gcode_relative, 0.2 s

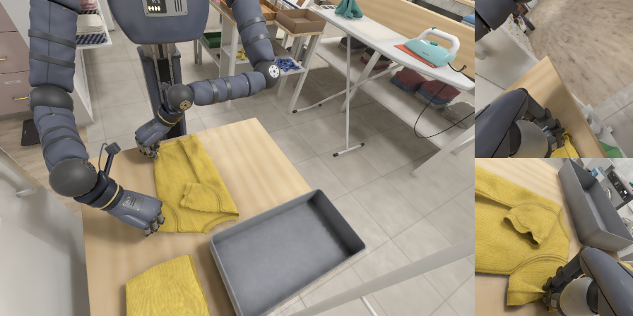R 570 -202 818, 0 -1 -100, 52 85 -1, 0, tips 15 39 125, 22 51 126, 5 50 125, -13 47 122, -27 49 110. L 329 -144 816, 0 0 -100, 0 100 0, 0, tips 15 -39 124, 21 -51 126, 4 -49 125, -12 -47 122, -28 -49 110. Base. Camera 849 -160 1389, -52 36 -77, 44 89 12

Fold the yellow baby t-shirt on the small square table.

T1 G91 G1 X0.3 Y7.5 Z16.9 A-0.7 B0.6 C1.8 S0.0
T1 M100 (index) 0.2 -0.5 -1.1
T2 G91 G1 X-0.1 Y2.5 Z6.2 A-1.2 B-0.3 C0.0 S0.0
